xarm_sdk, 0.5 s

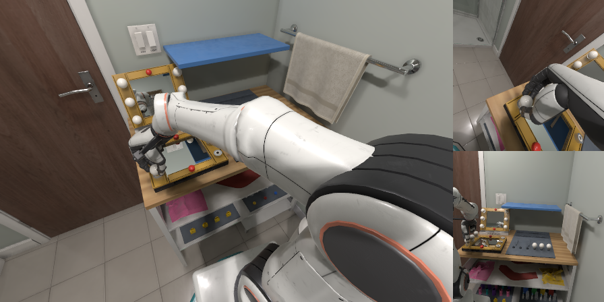R 491 226 87, -1 0 -100, 76 65 -1, 29, tips 21 40 176, 34 90 178, 8 90 178, -14 58 81, -31 59 73. Base. Head -20 45. Camera 17 130 584, 67 -24 -71, -34 -94 0
arm.set_servo_cartesian([490.8, 226.4, 87.3, -179.6, -0.5, 130.6])
arm.set_gripper_position(179)
arm.move_thumb(21.2, 40.1, 176.3)
arm.move_index(34.0, 90.2, 178.2)
arm.move_middle(8.5, 89.9, 177.6)
arm.move_ring(-14.3, 58.4, 81.3)
arm.move_little(-30.6, 58.7, 73.4)
base.move(0.0, 0.0, 0.0)
head.move(-19.6, 44.9)

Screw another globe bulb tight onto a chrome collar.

arm.set_servo_cartesian([490.8, 226.2, 86.7, -179.6, 0.0, 106.9])
arm.set_gripper_position(87)
arm.move_thumb(24.1, 62.2, 169.4)
arm.move_index(31.8, 77.2, 174.4)
arm.move_middle(8.0, 80.3, 173.4)
arm.move_ring(-14.3, 60.4, 79.3)
arm.move_little(-30.3, 59.0, 72.1)
head.move(-19.5, 44.9)
